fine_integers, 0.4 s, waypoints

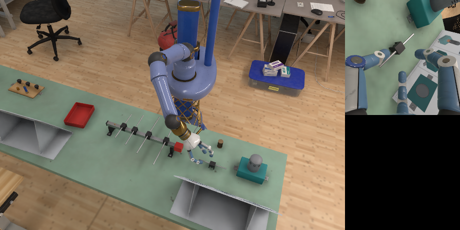R 679 148 83, 20 67 -72, 93 9 35, 54, tips 0 -35 147, 30 18 146, -31 17 147. Base. Camera 1473 52 1249, -67 -6 -74, -10 100 1
67858,14771,8347,-16664,-20994,-10099,5389,0,-3517,14654,2978,1750,14622,-3055,1733,14682,0,0,0

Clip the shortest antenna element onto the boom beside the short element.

68884,18945,3709,-16483,-21083,-10065,5426,0,-3509,14654,3020,1674,14654,-3043,1736,14687,-1,-8,-2
